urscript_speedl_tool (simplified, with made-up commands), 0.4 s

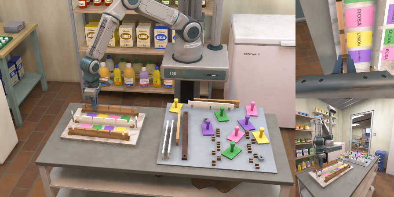R -282 957 1444, 0 100 0, -19 0 -98, 10. Base. Camera 1009, -2 54 84, 100 3 0

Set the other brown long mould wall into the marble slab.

speedl(in_tool([-0.001, 0.000, 0.011, 0.00, 0.00, 0.00]), a=5)
rq_move(255)
set_base([0.000, 0.000, 0.000])
